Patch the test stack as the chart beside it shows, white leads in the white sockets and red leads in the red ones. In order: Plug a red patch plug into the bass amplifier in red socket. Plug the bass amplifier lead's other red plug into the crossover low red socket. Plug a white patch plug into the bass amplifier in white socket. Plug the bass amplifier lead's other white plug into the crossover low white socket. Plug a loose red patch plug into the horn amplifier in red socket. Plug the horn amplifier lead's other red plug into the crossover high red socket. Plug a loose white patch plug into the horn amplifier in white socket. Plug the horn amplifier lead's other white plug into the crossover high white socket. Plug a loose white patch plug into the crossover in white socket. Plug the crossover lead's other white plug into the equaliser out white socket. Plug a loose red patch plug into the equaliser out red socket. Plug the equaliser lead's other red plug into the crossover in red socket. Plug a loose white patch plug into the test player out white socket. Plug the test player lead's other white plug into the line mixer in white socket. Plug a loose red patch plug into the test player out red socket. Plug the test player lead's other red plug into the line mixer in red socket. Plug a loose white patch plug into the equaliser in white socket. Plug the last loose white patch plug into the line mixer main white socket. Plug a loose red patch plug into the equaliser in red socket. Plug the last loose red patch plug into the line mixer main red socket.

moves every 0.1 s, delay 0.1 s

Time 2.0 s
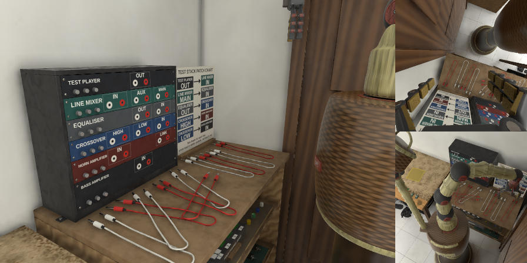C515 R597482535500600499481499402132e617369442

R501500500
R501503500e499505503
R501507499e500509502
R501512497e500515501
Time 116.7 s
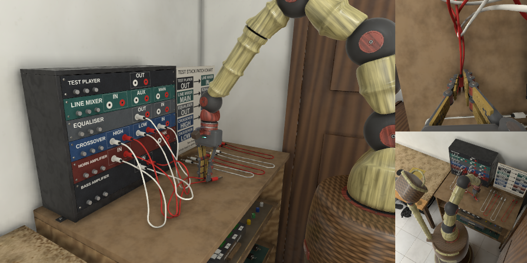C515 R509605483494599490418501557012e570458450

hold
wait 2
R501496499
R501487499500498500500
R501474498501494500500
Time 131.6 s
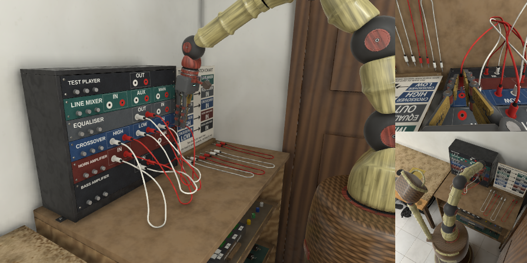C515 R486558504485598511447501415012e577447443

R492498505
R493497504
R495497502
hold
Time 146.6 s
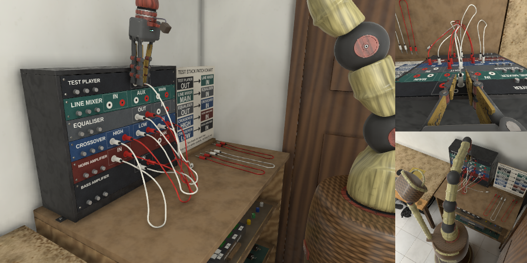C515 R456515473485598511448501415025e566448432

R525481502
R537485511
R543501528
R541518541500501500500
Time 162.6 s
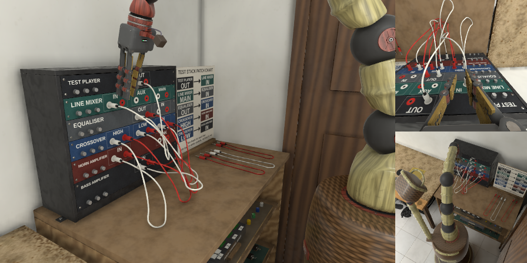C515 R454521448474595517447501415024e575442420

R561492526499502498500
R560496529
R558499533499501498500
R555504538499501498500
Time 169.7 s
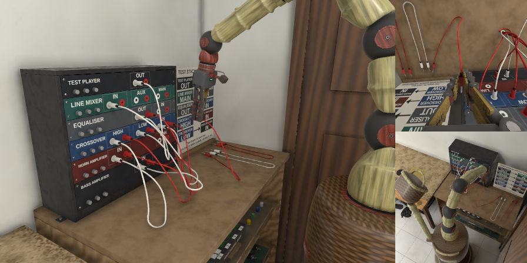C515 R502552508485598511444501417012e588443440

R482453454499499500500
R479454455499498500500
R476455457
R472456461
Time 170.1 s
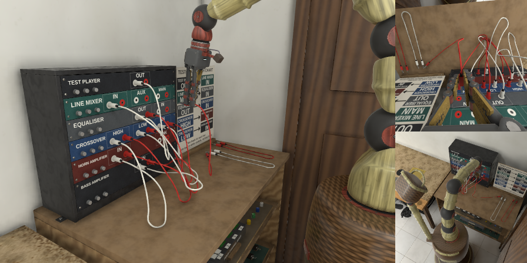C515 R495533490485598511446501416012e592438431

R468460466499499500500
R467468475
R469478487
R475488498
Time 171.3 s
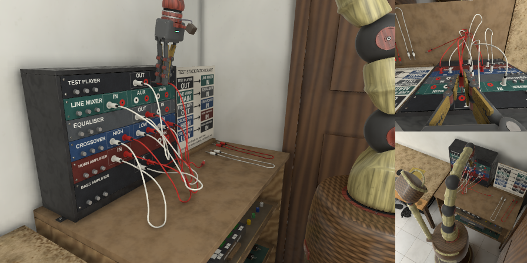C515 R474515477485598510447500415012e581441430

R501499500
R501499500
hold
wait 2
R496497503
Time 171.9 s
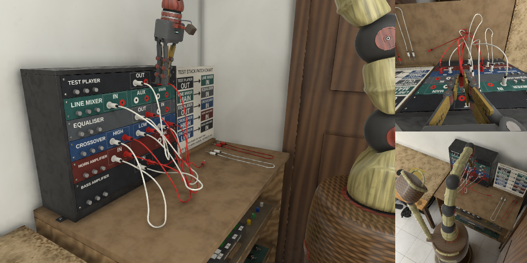C515 R474515478485598510447500415012e581441430

R491496507
R489497508
R491499507501500500500
R493498505
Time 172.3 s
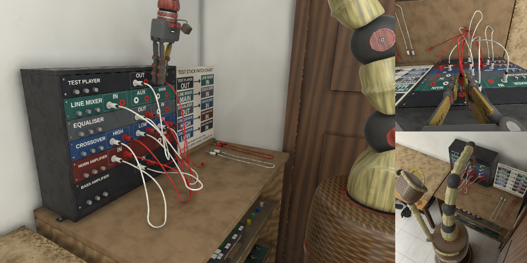C515 R470515480485598510447500415012e578443431

R494497504
R496497503
hold
hold
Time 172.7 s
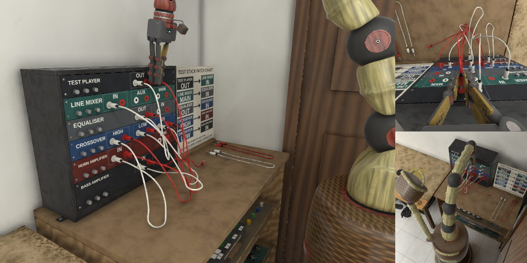C515 R467515482485598511447501415012e575444433

hold
R502499499500500500500
hold
hold
R502498499
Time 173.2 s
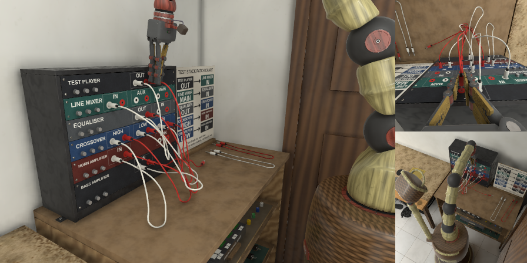C515 R467515482485598511447501415012e575444433

hold
hold
hold
R495498503
R489498507
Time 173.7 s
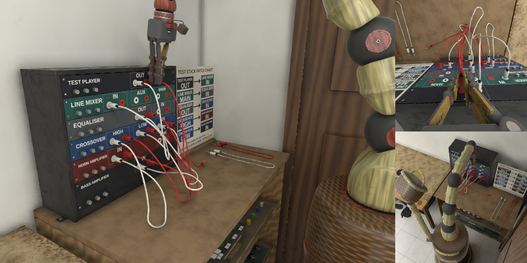C515 R468515482485598511447501415012e574445433

R486499509
R485499510
R484498511
R483498511
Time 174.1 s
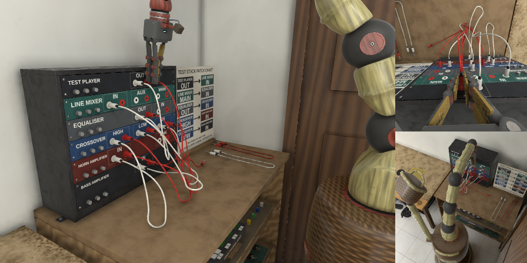C515 R465515483487599509447501415012e569448435

R484498510
hold
R496498503
R500499501
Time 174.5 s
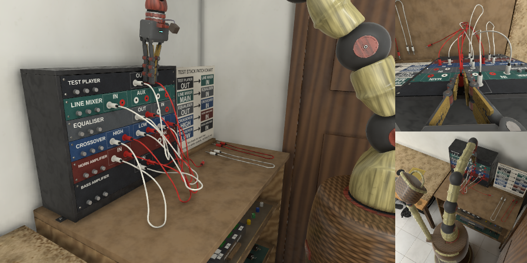C515 R462515485488599509447501415012e565451437

hold
hold
hold
R501498500
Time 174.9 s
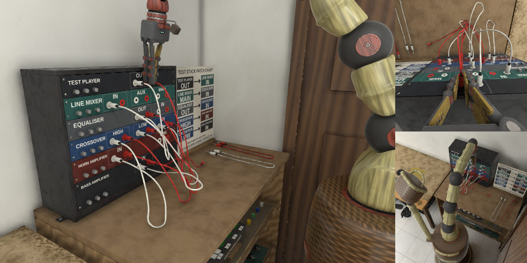C515 R462515485486599510447501415012e567449436

R502498499501500502512
hold
hold
hold
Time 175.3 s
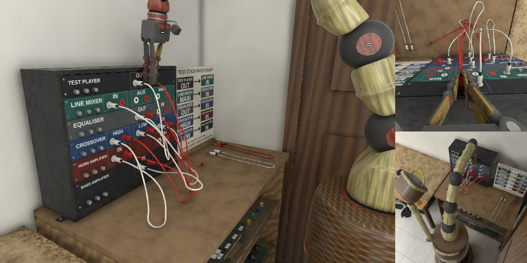C515 R462515485485598510448501415012e569448436

hold
R502498499500500500500
hold
hold
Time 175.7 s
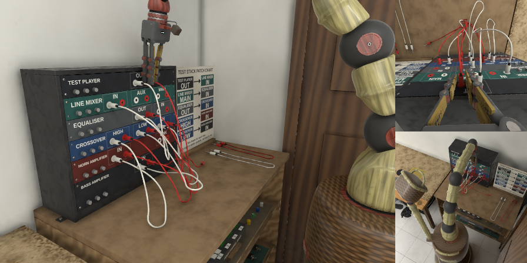C515 R462515485485598511448501415025e569448435

R502497499
R507490497
R514483495500501500500
R528480499500505500500
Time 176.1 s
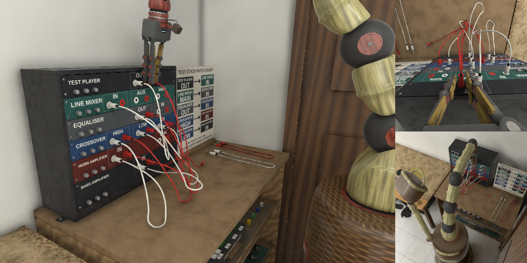C515 R464513484485598511448501415025e570447435

R540485507500511500500
R546501523500516500500
R545519536500520500500
R540535543499523500500
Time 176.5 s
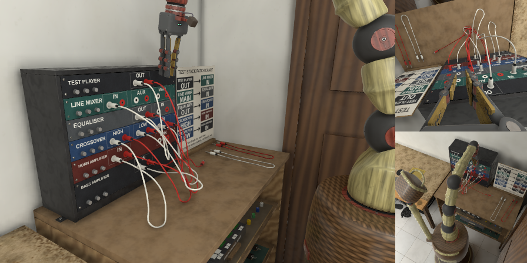C515 R479510489486598513434501425025e581441433

R536539543500524500500
R534543540500523500500
R533546536500523500500
R530550534500523500500
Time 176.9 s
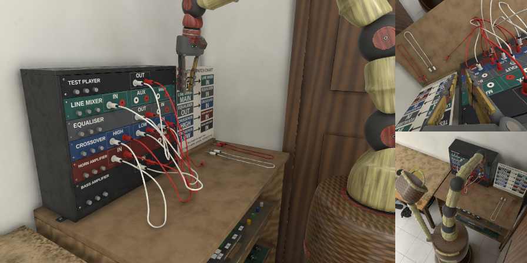C515 R493527506491598516414500449025e585441437

R526553531501523500500
R523556528501523500500
R520559525501523500500
R517561521501523500500
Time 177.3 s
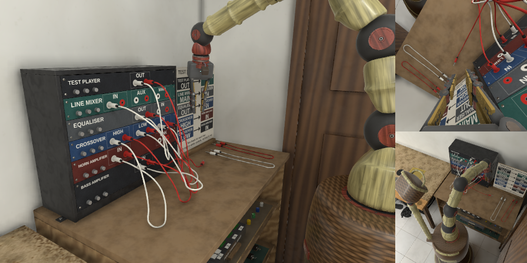C515 R503550519496598518402500480025e583445443

R515562517501523500500
R511563512501522500500
R509562509501520500500
R505553505501514500500
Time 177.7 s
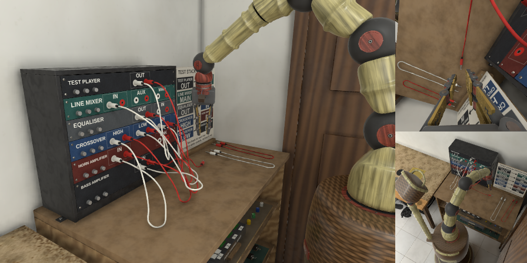C515 R508575526502598518401500511025e577453452

R503542502501507500500
R501528499
R501519499500500501500
R501509499500500501500
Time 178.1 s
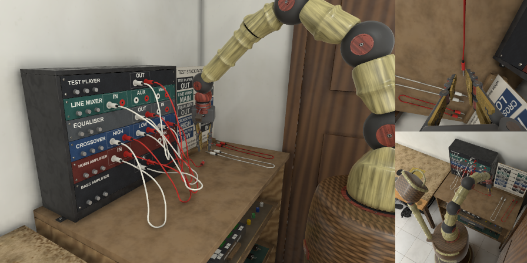C515 R509591527504598519402501521025e571461458

hold
hold
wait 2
R500498499
R499497499
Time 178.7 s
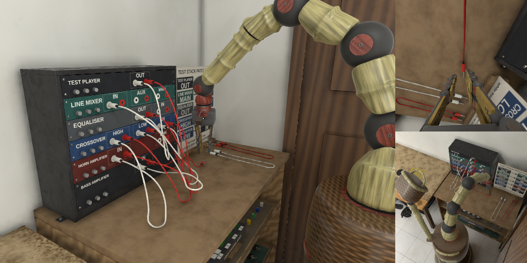C515 R510593527504598518402500521025e570462459

hold
hold
hold
R498507495498500500500
R496517492495500501500
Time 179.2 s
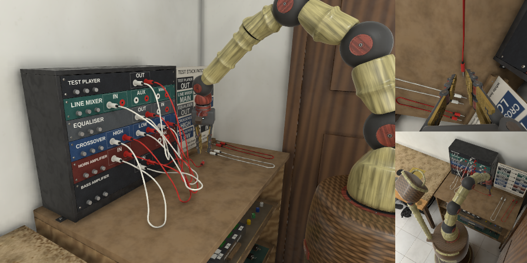C515 R509593527504598518402500521025e570462459

R495525492495500501500
R497526494496500501500
R499523495
R500519497499500501500
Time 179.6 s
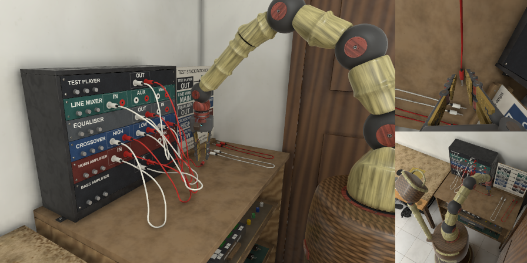C515 R507602525503599512402501521025e566467462

R500512499
R501507499
R500502499
hold
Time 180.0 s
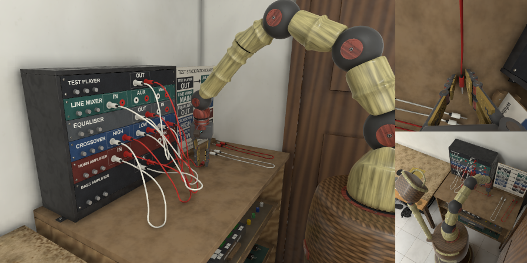C515 R507608524503599511402500521024e565470464

hold
R501500499500500499475
hold
hold
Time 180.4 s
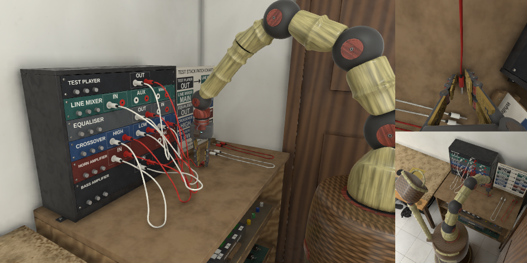C515 R507608524502599511402500521024e565471464

hold
hold
R502500498
hold
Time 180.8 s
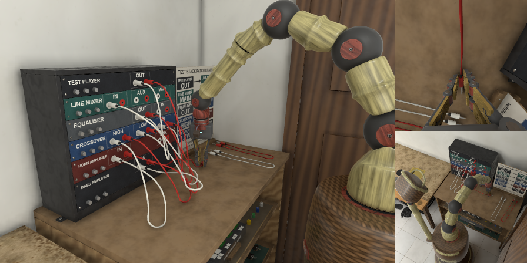C515 R507608525503599511402500521013e564471464

hold
hold
hold
R502494498
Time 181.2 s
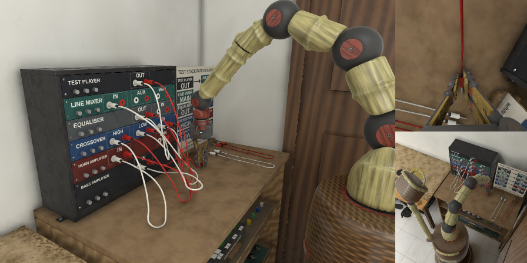C515 R507608524503599511402500521012e564471464

R502483498500498500500
R501466498501494500500
R502451496501488500500
R504443491501483500500
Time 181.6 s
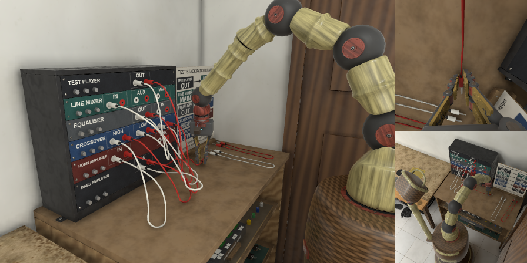C515 R507603524502599512402500517012e567467462

R506438486501479500500
R508437480501477499500
R510437475501476499500
R511439470501476499500
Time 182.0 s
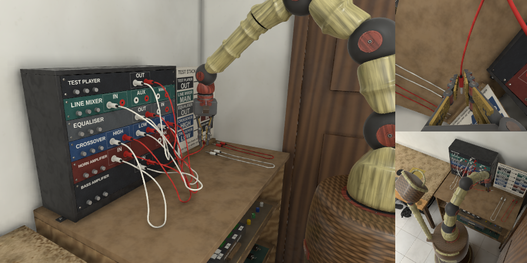C515 R509577518498599514401500486012e580451449

R513442466501476500500
R513445461501476500500
R513447458500476500500
R511450455500476500500
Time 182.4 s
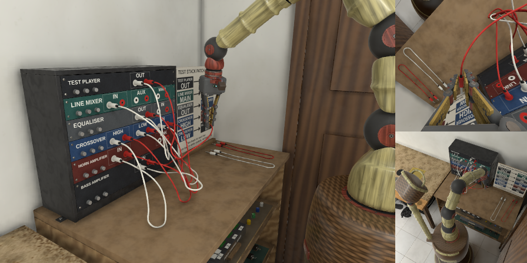C515 R514557506493599515409500458012e592442437

R510453452500476500500
R507455449501476500500
R502457446500476500500
R496462444500478500500
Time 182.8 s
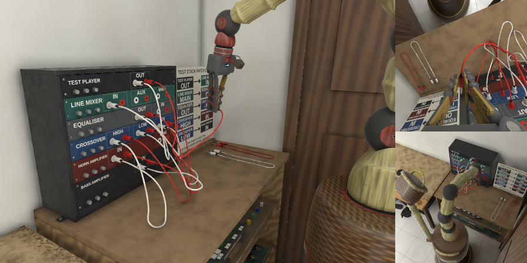C515 R517538488488598514428501431012e607435423

R487467444499483500500
R476474446499490500500
R464482450
R453491457
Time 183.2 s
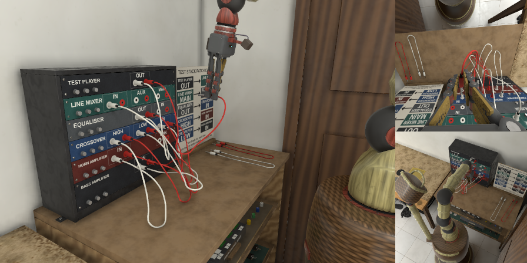C515 R513525466485598511446501416012e615433416

R444499466
R439506476
R437511484499499501500
R439512492
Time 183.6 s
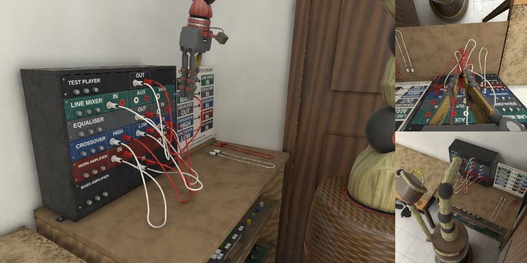C515 R492524452486598511447502415012e601435418

R442512498
R450510503
R461508506
R472505507
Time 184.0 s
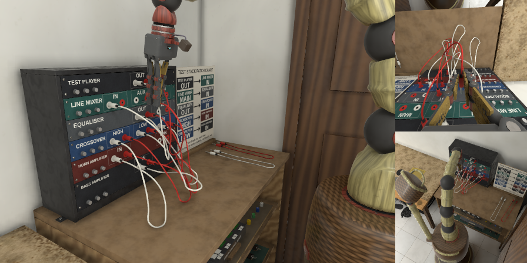C515 R469529450486598510448501415012e580441421

R481502508
R488500507
hold
hold
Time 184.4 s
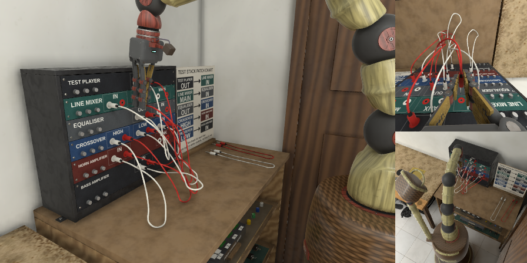C515 R459530452485598510448501415012e572445423

R501499500
hold
hold
hold
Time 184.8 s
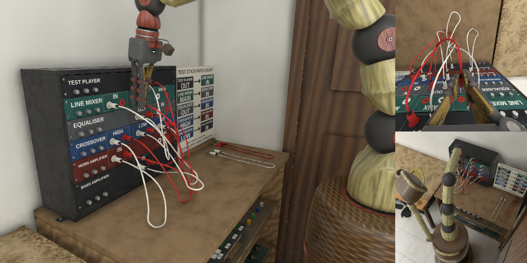C515 R459530452485598510448501415012e571446423

R501499502
R502499503
hold
hold
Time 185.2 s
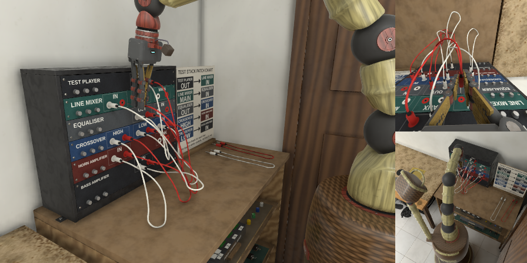C515 R459531453485598510447501415012e571446423

hold
R496497503
R491497507500501500500
R489497508
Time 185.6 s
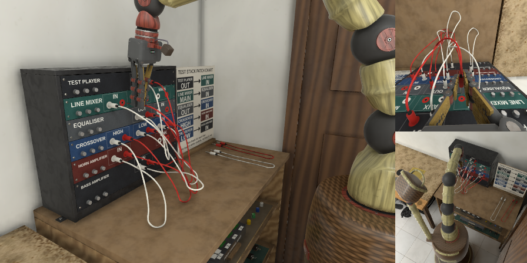C515 R458530454485598510447501415012e571446423

R490499507
R492498506
R493498506
hold
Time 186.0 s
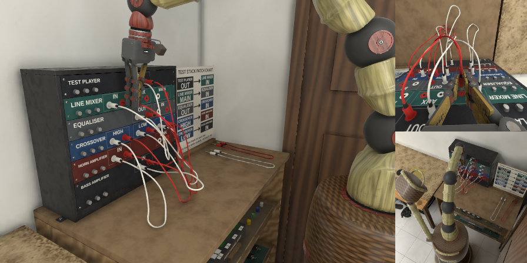C515 R453530456485598510447501415012e566449425

R499498502
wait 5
R502497501
hold
hold
R496497504
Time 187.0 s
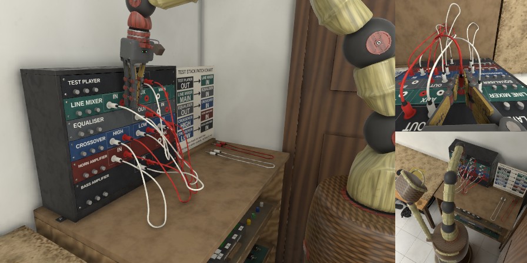C515 R452530457485598510447501415012e565450426

R490497508
R486498510
R482498512
R479498514502500503500
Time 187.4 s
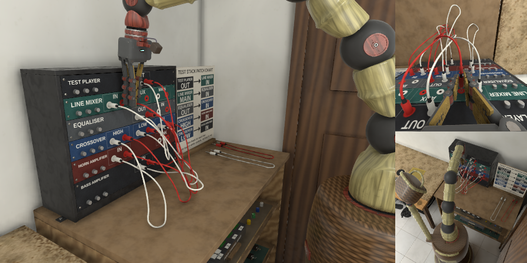C515 R451530458488599509447501415013e561452427

R478498514
R477498514
R478498514
R495503503500500500500 B500500500
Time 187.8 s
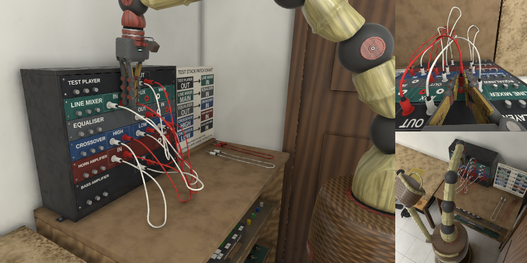C515 R451530458491599508447502415012e555456429

hold
hold
R500499501
hold
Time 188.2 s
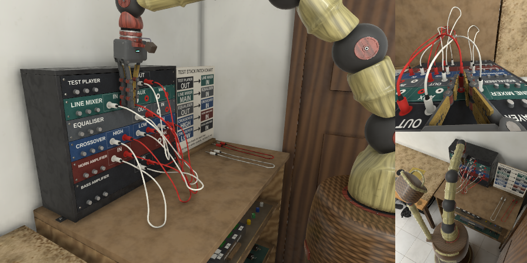C515 R450531459492599507447502415012e556456428

hold
R502498500
hold
R503498500
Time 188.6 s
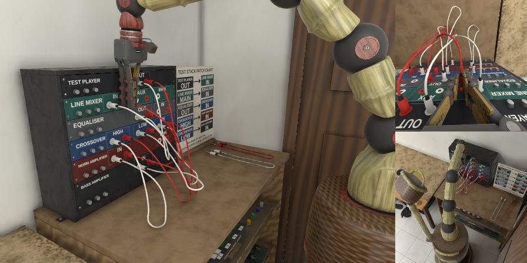C515 R450531459492599508447502415012e557455428

hold
R503498500500500500510
R503498500500500500508
hold
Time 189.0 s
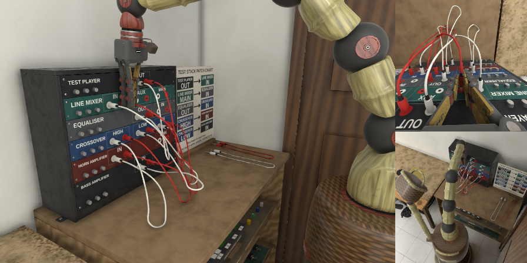C515 R450531459491599508447502415012e558454428

hold
hold
hold
R501498500
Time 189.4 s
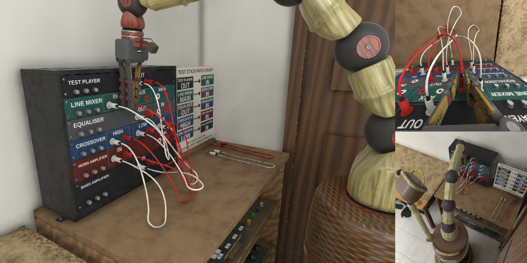C515 R450531459491599508447502415020e559454428

R502498500502500504500
R504497499504500508500
R506496498504500509500
R505496499
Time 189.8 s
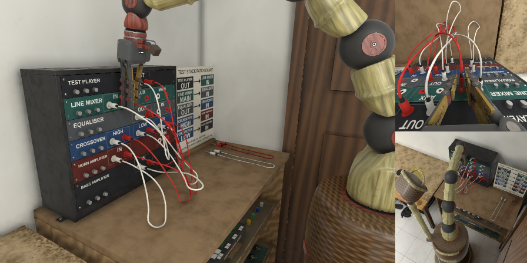C515 R451531458485598511447501415020e562451426

hold
hold
hold
R502497500500500500480
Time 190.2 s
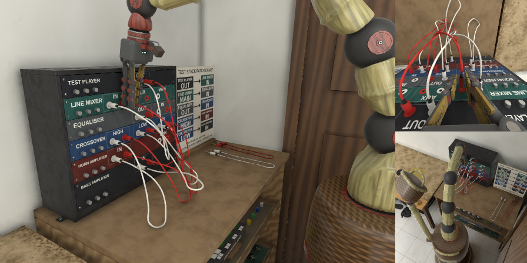C515 R451531458482598512447501415020e565450425

hold
hold
hold
R501499501
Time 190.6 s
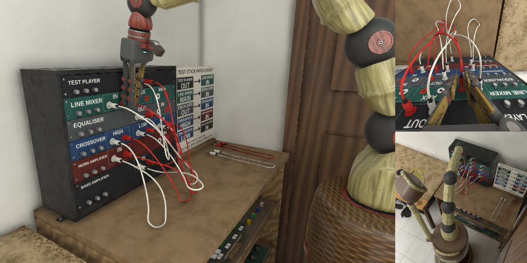C515 R451530458482598512447501415020e565449425

hold
hold
hold
hold
